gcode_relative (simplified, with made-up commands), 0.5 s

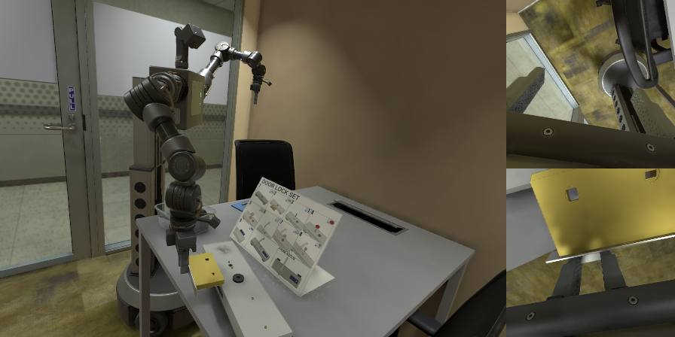R 296 -753 840, 2 1 -100, 44 -90 0, 24. L 425 467 1284, 0 0 -100, 0 -100 0, 110. Base. Camera 464 -1387 1313, 0 97 -26, 99 3 10

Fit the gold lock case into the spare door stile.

T1 G91 G1 X-8.7 Y-3.6 Z-42.7 A-0.1 B-0.2 C0.0 S0.0
